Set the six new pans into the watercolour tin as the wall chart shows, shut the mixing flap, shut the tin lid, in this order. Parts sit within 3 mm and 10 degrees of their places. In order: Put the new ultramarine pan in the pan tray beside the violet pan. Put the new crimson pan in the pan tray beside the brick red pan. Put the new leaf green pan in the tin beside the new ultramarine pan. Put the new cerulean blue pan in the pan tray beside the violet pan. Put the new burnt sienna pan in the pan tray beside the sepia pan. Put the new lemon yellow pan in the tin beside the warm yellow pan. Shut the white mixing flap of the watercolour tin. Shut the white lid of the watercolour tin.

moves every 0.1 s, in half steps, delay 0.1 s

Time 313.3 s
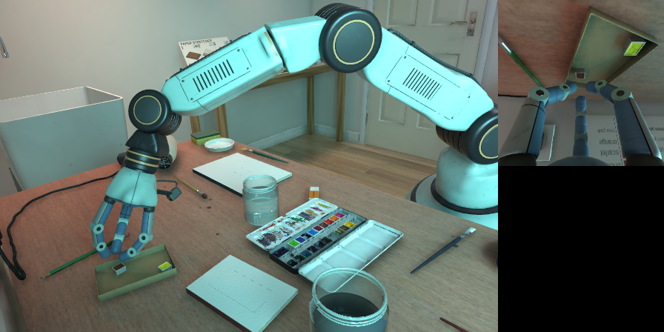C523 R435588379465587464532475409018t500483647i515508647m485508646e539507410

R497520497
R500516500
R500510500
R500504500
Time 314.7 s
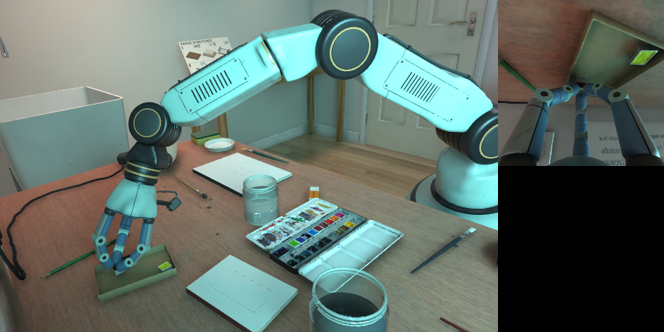C523 R434593379465586464532475408006t500488646i510507646m492505645e538510410

R500498500
R500494500
R500488500
R500482500
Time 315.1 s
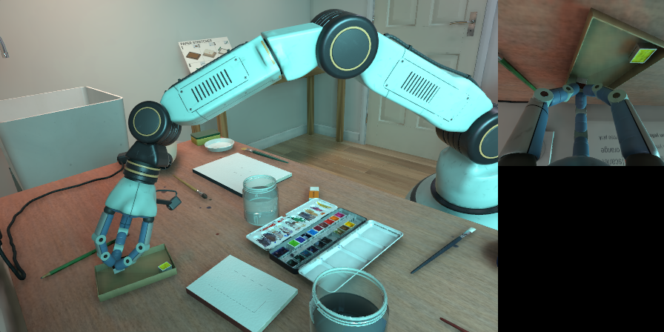C523 R434592379465586464531475408004t500488646i508508646m493504644e538509410

R500474500
R500472500
R500478500
R500486500
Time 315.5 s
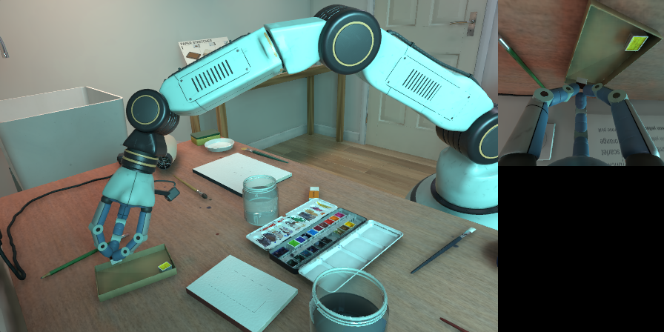C523 R434586379465586464532475408004t500488646i508508646m493504644e539508410

R500494500
hold
hold
R514492501502508499500
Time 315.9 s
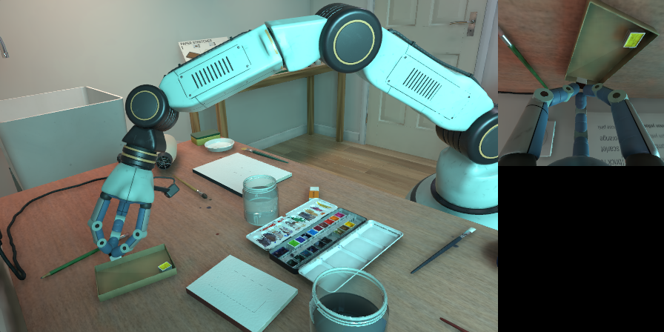C523 R434585379465586464531475408004t500488646i508508646m493504644e539507410

R528482503505516497500
R544476505505522497500
R556476508505528497500
R568474509504532501500
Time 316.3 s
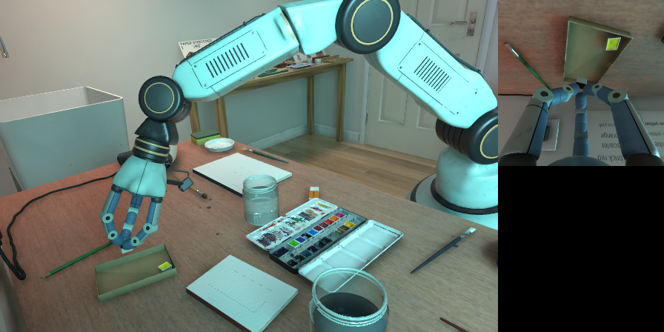C523 R441581380462588471519477404004t500488646i508508646m493504644e545500408

R576474509501534502500
R580478510497534503500
R582482510495534505500
R586484511490534506500
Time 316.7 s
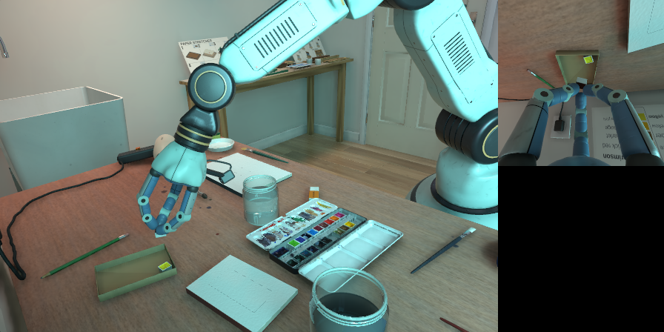C523 R457576382453586482494476403004t500488646i508508646m493504644e561485407

R587484514485532502500
R587488514482530498500
R585492513483530496500
R585494513484528492500
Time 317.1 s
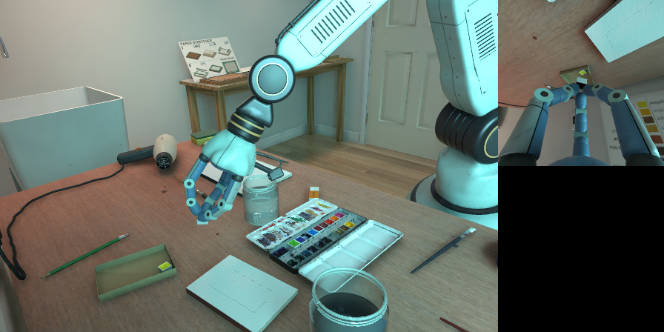C523 R474573385448584484475466409004t500488646i508508646m493504644e579474409

R585494513483528487500
R583496513485528484500
R581500512490528481500
R578504511495528478500
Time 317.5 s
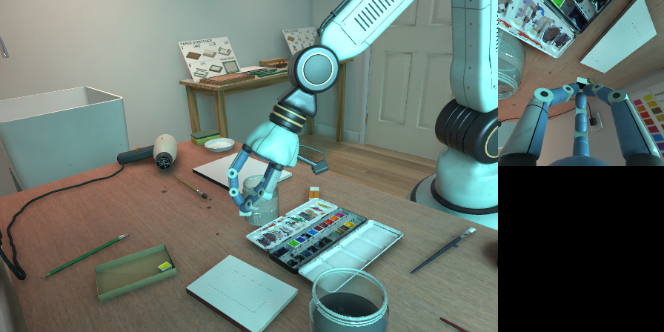C523 R493572387450585484453458422004t500488646i508508646m493504644e594468412

R572506510500528475500
R566508508506528475500
R562510507510526476500
R558514506512526478500
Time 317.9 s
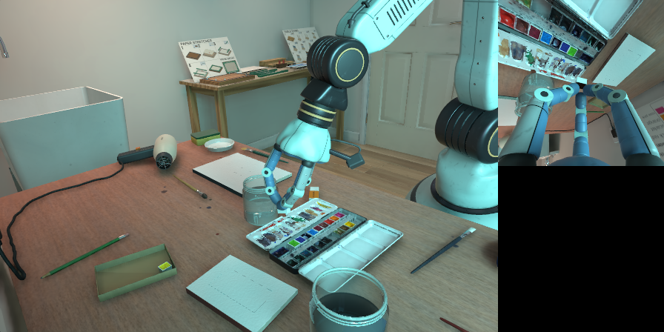C523 R512573390464593495429470436004t500488646i508508646m493504644e603466414

R554518505516526479500
R550520504517526480500
R546522505519526482500
R540526504520524486500
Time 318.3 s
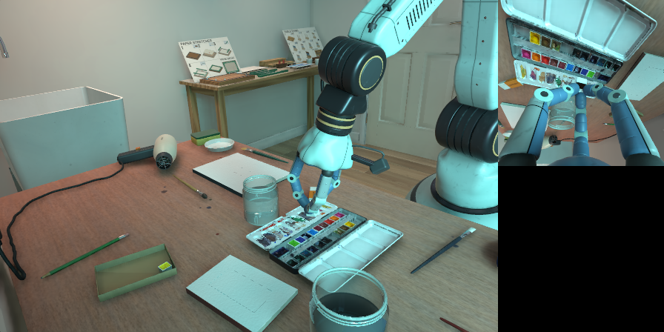C523 R524577392479597512415488449004t500488646i508508646m493504644e602466415

R532526504519520490500
R524524502515516491500
R516520500510512494500
R512514501507508498500
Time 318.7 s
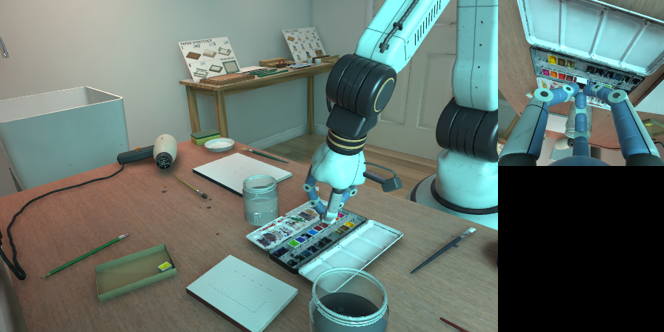C523 R531583393489596526408500461004t500488646i508508646m493504644e597468412

R508510500504506499500
hold
R500502500
hold
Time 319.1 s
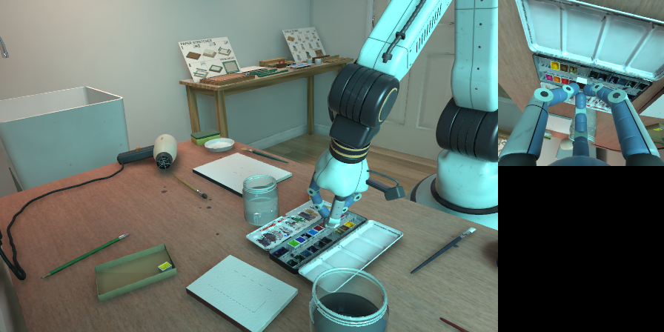C523 R532585393490595529407501464004t500488646i508508646m493504644e595468410

hold
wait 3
R500512500496498499500
R500524500494496500500
R498524500
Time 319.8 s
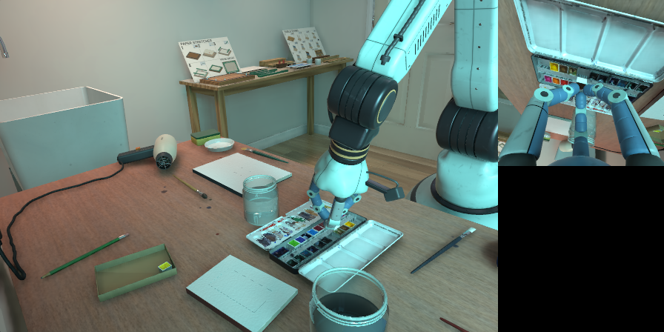C523 R532586393490596528407501463004t500488646i508508646m493504644e594469410

R500518498498498500500
R500514498
R500512500
R500508502501500502500
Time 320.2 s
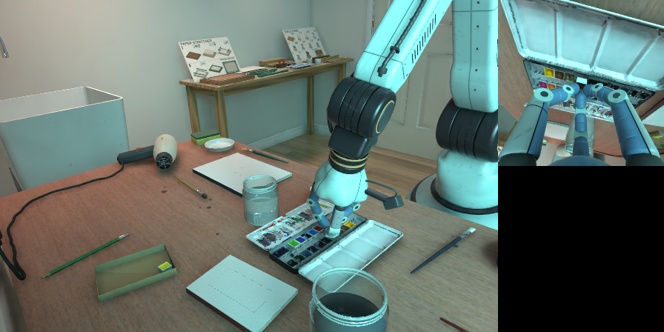C523 R532590393490596526407501462004t500488646i508508646m493504644e592469409

R500504502503500503500
R503502497512500509500
R503504495519500515500
R505504495517500515500
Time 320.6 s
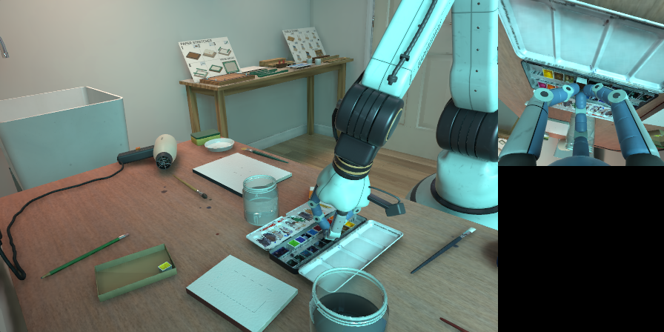C523 R532591393487594530407499462004t500488646i508508646m493504644e591470408

R503504495514500512500
hold
R500500498501500502500
hold
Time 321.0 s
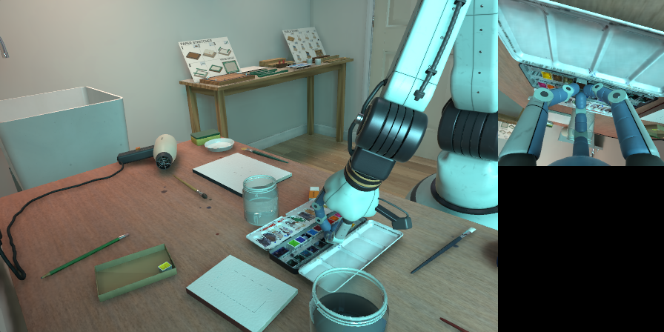C523 R533592392479589540408495462004t500488646i508508646m493504644e590471405

hold
hold
R498498501t500502499i500497499m499501501
R498494501t500498500i504499500m495503502
R498490500t500495500i506501501m492505503
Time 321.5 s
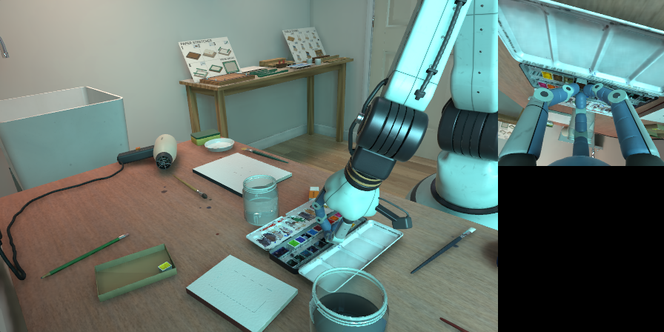C523 R532592392478589540408495462005t500488646i508508646m493504644e590471406

R500482500t500495500i506501501
R500478500
R492474500494492499500
R482474500488484499500
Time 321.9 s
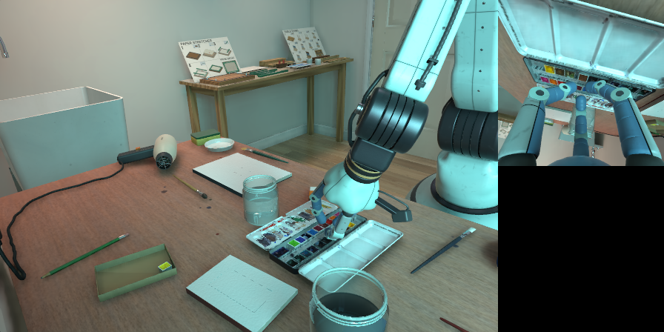C523 R532588392478589539408495462017t500483646i514508647m486508647e592470407

R474474498482478500500
R468474496479476501500
R462474495478474505500
R458476496480472507500
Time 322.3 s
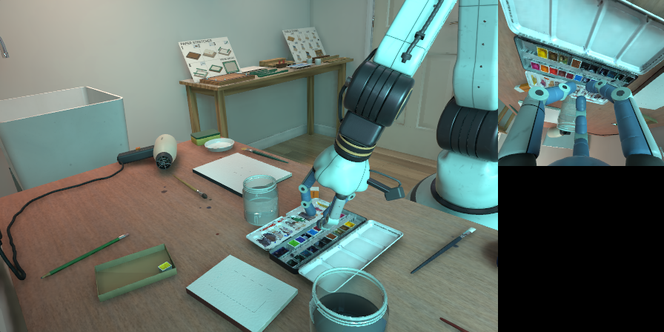C523 R528583392475593527413491451018t500483646i515508647m485508647e598467413

R456480495482472508500
R452484492483470510500
R449486491486470513500
R444486492490470514500
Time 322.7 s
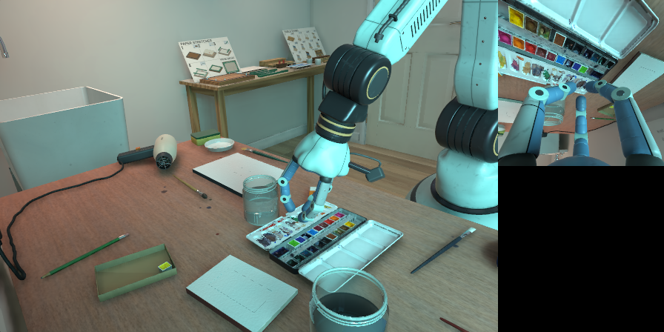C523 R517578389466594504428476435018t500483646i515508647m485509647e602466415

R440488491495468513500
R435492490499468514500
R433496489503468513500
R431498489507466512500
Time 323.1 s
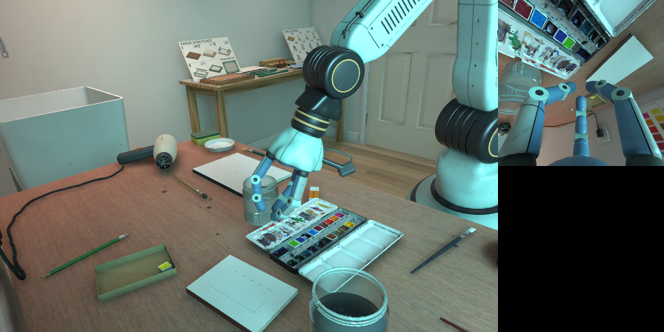C523 R503575387457590491447467422018t500483646i515508647m485509647e598467413

R431500489510466509500
R429502486513468507500
R429506486513468505500
R431508487514468503500
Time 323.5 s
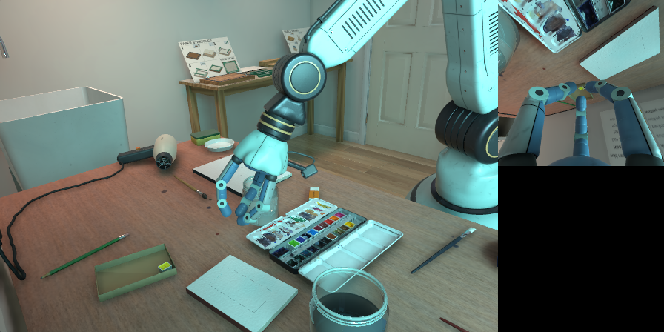C523 R488575384455588486471470409018t500483646i515508647m485509647e586471410

R431512489512468503500
R433516489508466500500
R435518488504466499500
R437522488500466500500
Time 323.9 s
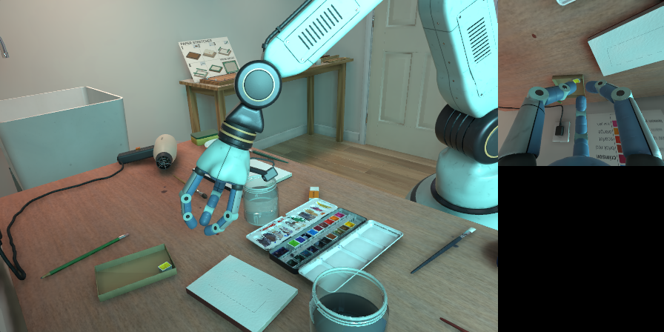C523 R473578382458589482494478403018t500483646i515508647m485509647e573477407

R444524492497468503500
R454524495495472505500
R466522496495478503500
R476520496495482503500
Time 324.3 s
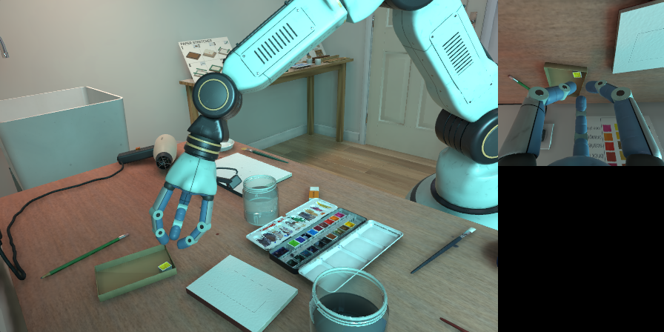C523 R460583380463588472517477404018t500483646i515508647m485509647e560486408

R486516499497486503500
R490510500497492503500
R496506499
hold
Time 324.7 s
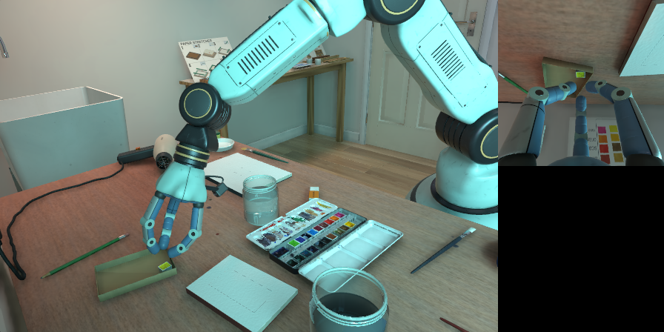C523 R457586379464587466528475407018t500483646i515508647m485509647e555490408

hold
hold
hold
R497512495500498500500
R494522492
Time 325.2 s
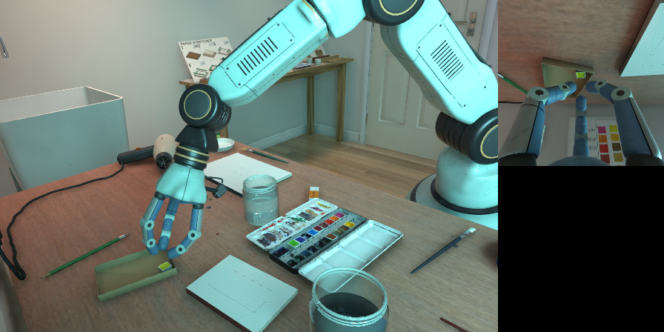C523 R456587379464587465528475407018t500483646i515508647m485509647e555490408

R493524494
R497520497
R500514500
R500510500
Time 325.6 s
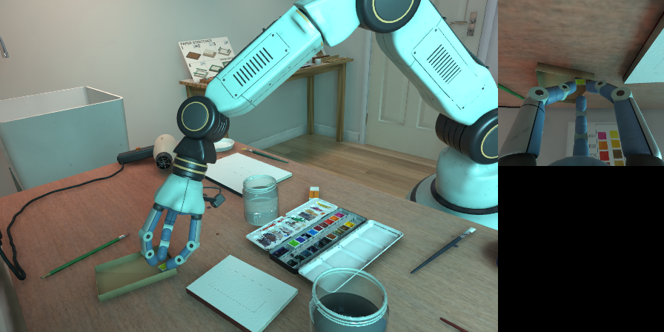C523 R455592378464587465529475408018t500483646i515508647m485509647e552492408

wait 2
Ri501501501
hold
Rt500505500i497499501m504497500
Ri497498501
Rt500505500i496498500m505497500
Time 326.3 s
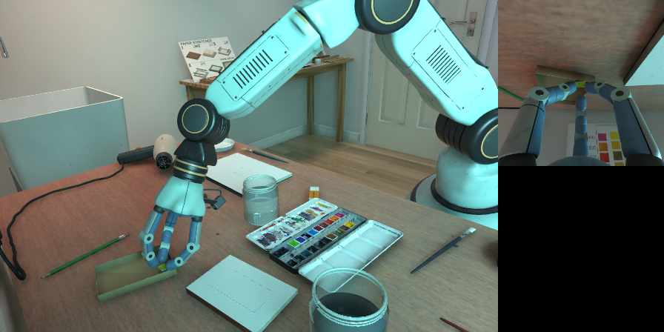C523 R455592378464587465529475408016t500484646i513508646m486508647e552493408

Rt500502499i497498498m503498498
Rt500504498i494496497m506497497
hold
hold
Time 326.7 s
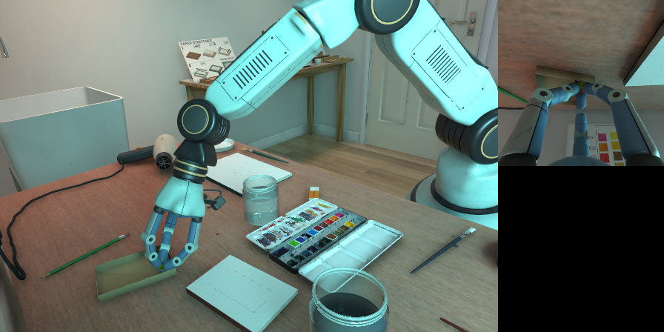C523 R455593378464587465529475408006t500488646i509507646m492505645e552493408

hold
R500496500
R500492500
R500486500
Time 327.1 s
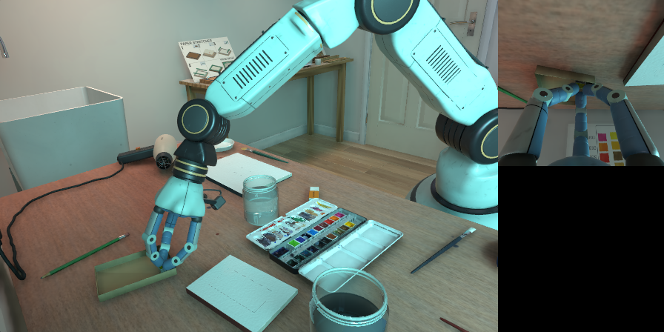C523 R455592378464587465529475408004t500488646i508507646m494503644e552493408

R500478500
R502472500
R500472500
R500480500
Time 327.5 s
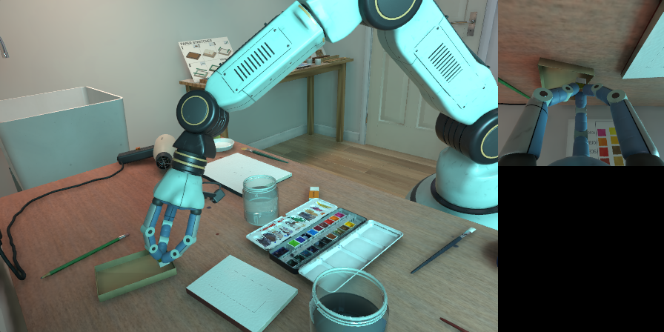C523 R456588378464587465529475408004t500488646i508507646m494503644e554491408

R500490500
hold
R500500500
hold
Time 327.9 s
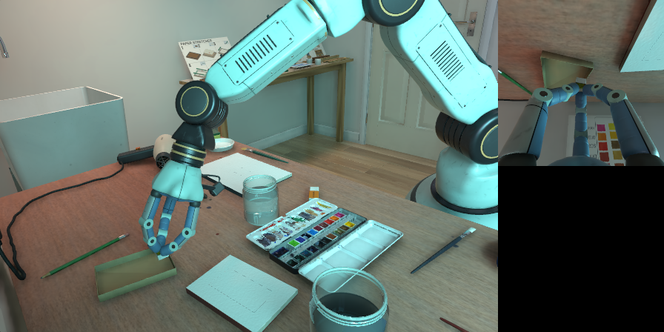C523 R456585378464587465529475408004t500488646i508507646m494503644e555490408

hold
R504494501500506498500
R510486502503514497500
R518482502503522495500
R524482502504528493500
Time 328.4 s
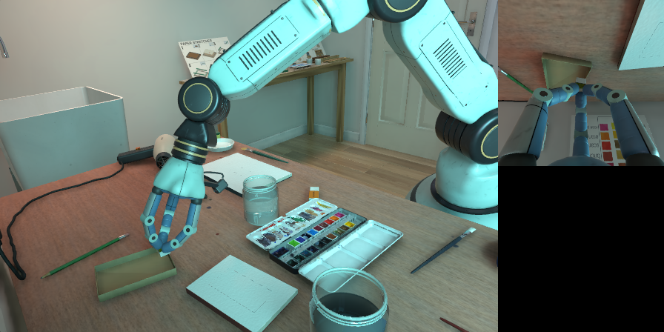C523 R457583378463588469522476406004t500488646i508507646m494503644e556489408

R530480503502530492500
R533482506502532492500
R537486507500534494500
R540488506499536496500
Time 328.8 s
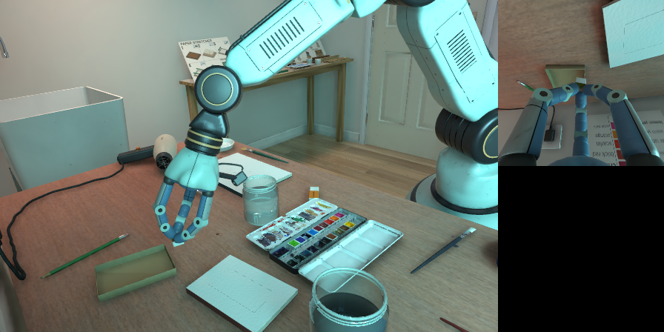C523 R464579379462590479498476403004t500488646i508507646m494503644e563484407

R540492506497536495500
R541494508495534495500
R541496508493534494500
R541496508493534494500
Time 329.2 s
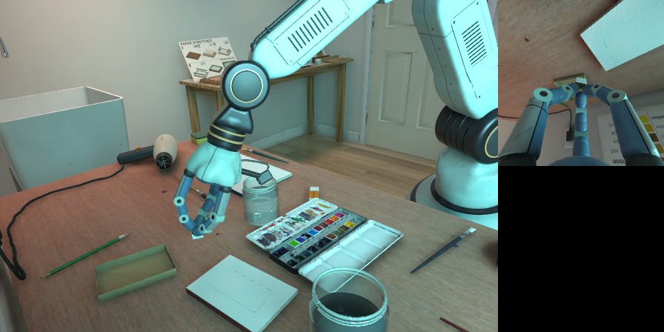C523 R471578381460591486475474407004t500488646i508507646m494503644e571479407

R539498508496534493500
R539500508496534491500
R539502508497534489500
R539504508499534489500
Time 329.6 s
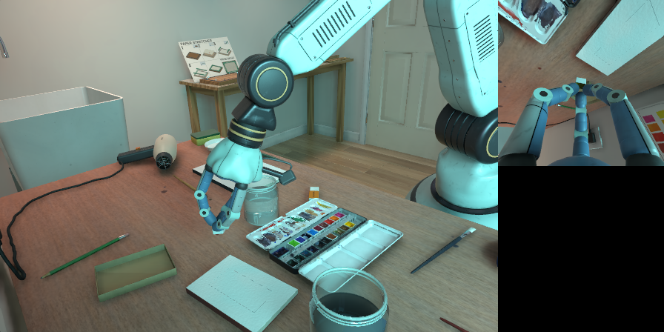C523 R482577383463592493448473419004t500488646i508507646m494503644e577475407

R536504505503532488500
R536506505505532487500
R533508506507532487500
R534508504509532490500
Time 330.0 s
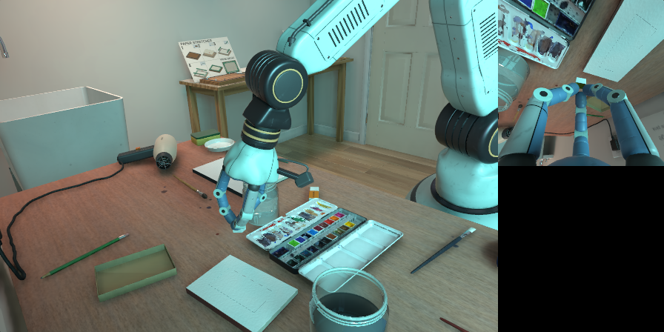C523 R490578385470595503427480434004t500488646i508507646m494503644e580474407

R532510504511532490500
R530510503513532491500
R524512504513528491500
R520512503512524493500
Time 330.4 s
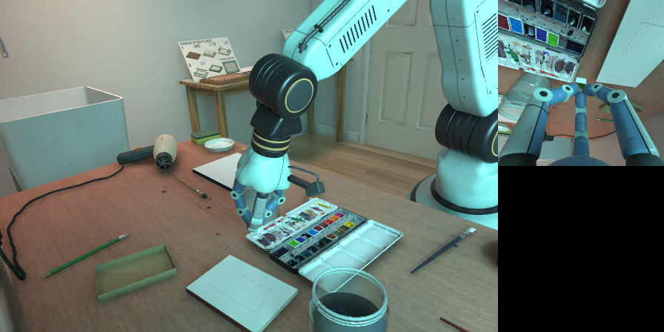C523 R497581386479596518413490452004t500488646i508507646m494503644e579475405

R516510504511522497500
R514510501509518498500
R508508500506512500500
R504506499504508499500
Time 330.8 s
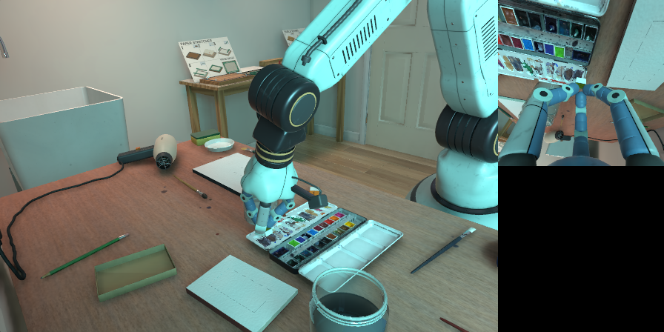C523 R501583387485595527406495465004t500488646i508507646m494503644e577477402

hold
R502502500
hold
hold
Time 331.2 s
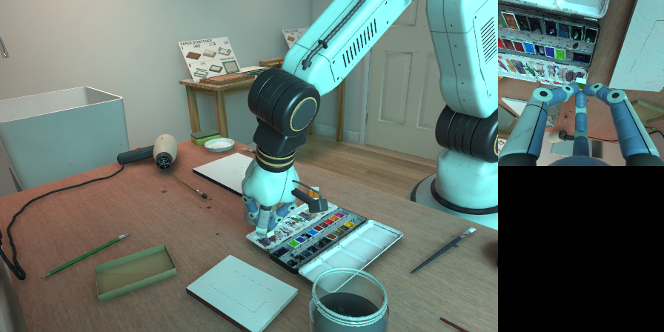C523 R501584387486595529406496467004t500488646i508507646m494503644e576477401

B499500500
B492503500
B480507501
R504496501 B467512501
B456516501
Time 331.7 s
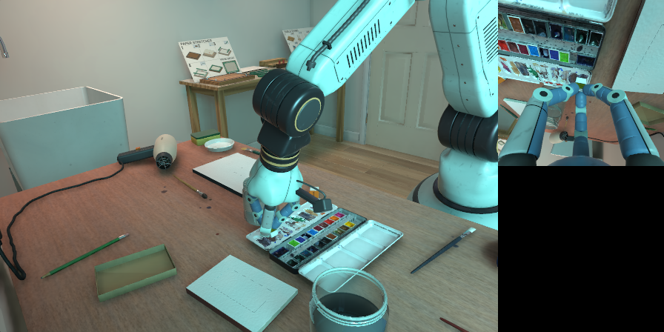C523 R503584388486595529406496467004t500488646i508507646m494503644e580477403

B448519501
B445519501
B446519501
B451517501
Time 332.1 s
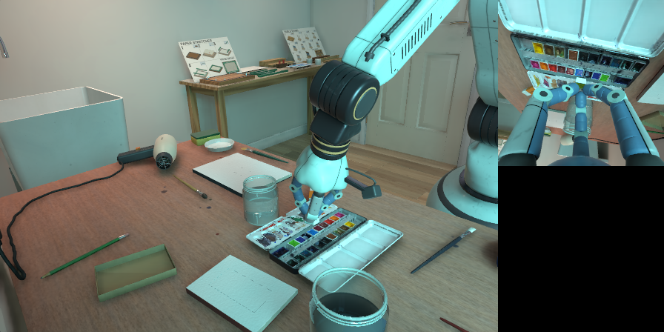C523 R526583396486595529406496467004t500488646i508507646m494503644e601477411

B460515501
B471511500
B485505500
hold
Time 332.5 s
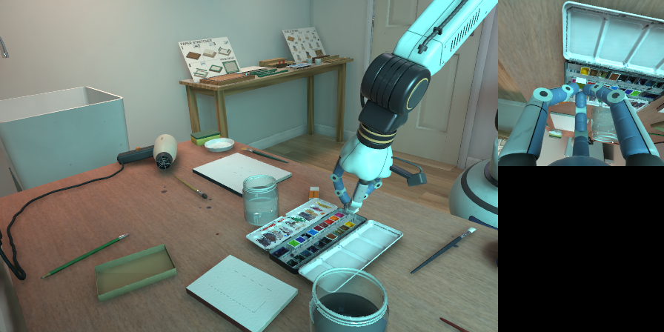C523 R545583403485595529406496467004t500488646i508507646m494503644e620477418

hold
hold
hold
hold
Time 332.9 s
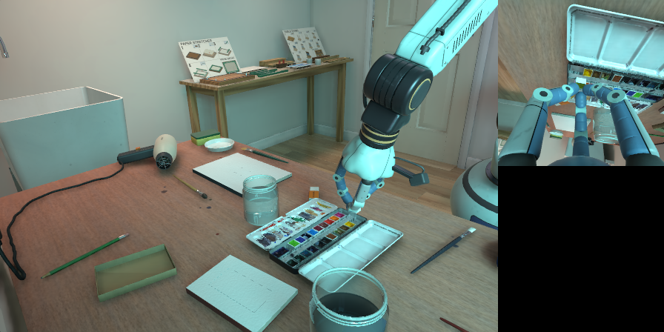C523 R545583403486595529406496467004t500488646i508507646m494503644e620477418

hold
R503506505496496499500
R505514512492494500500
R506518510494496500500
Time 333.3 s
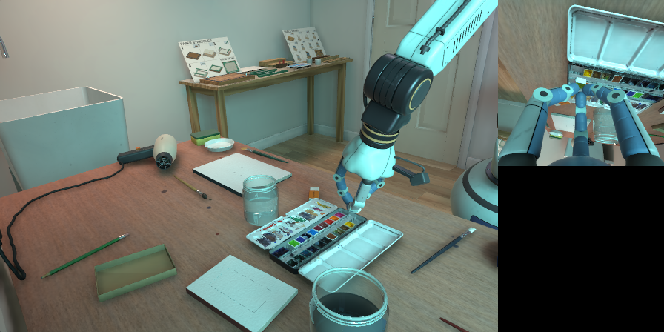C523 R546584403486595528406496466004t500488646i508507646m494503644e621477418

R503520505496498499500
R502522500
R500518500
R500514500
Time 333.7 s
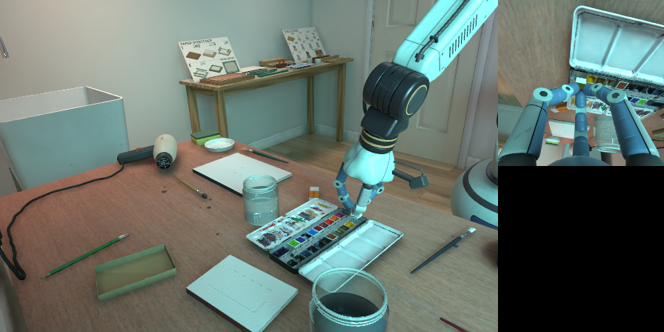C523 R547588405486596524407495464004t500488646i508507646m494503644e620477419

R500510500
R500506500501500502500
R500504500505500505500
R502504499512500509500
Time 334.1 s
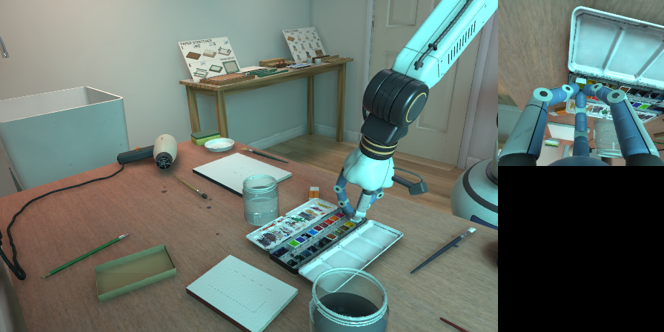C523 R546591405485596524407495464004t500488646i508507646m494503644e619478418

R505506495519500515500
R504504493519500515500
R503504495514500512500
R502502499507500506500
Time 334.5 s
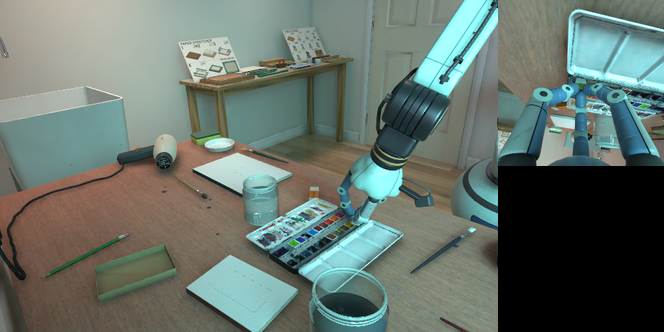C523 R547591404477591534408491463004t500488646i508507646m494503644e620479416

hold
hold
hold
R498500500t500503499i498496498m500501500
R498498500t500498499i503500499m494503501
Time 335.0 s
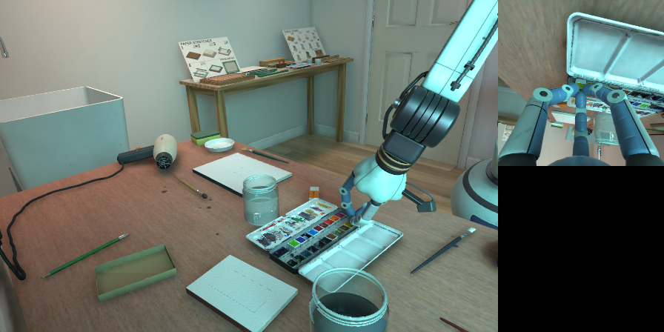C523 R547592404474589538408489463004t500488646i508507646m494503644e620479415

R498494501t500492500i510503500m488507502
R500488502t500490500i511505501m487507502
R500482500t500492501i509504501
R498480500500498500500
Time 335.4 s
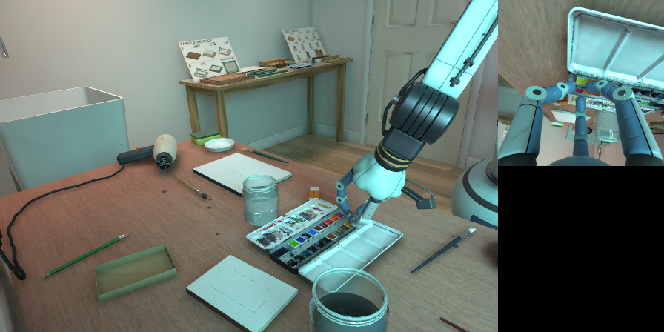C523 R547590404474589538408489463024t500479646i517510646m483510646e620478415

R495482497496486499500
R491488496495470497500
R485490494493458494500
R482492491493452496500
